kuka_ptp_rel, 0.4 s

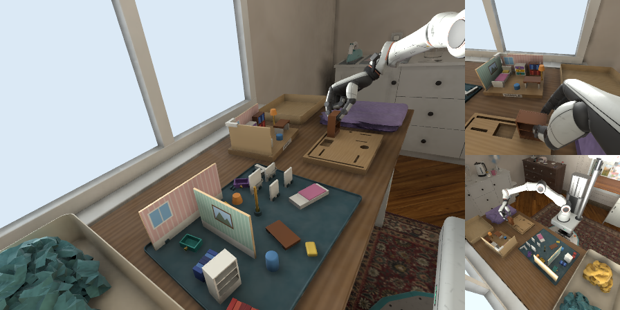R joints 59 48 61 22 90 -80, 563 -455 93, 5 54 -84, 99 -14 -3, 3, tips 23 51 176, 22 86 177, 9 64 89, -14 61 80, -31 59 72. Torso joints 357. Base. Camera 267 529 486, 60 -65 -47, -78 -61 -14

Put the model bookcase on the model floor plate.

PTP_REL {A1 0.01, A2 0.06, A3 -0.25, A4 -0.10, A5 0.16, A6 0.08}
GRIP(0.4)
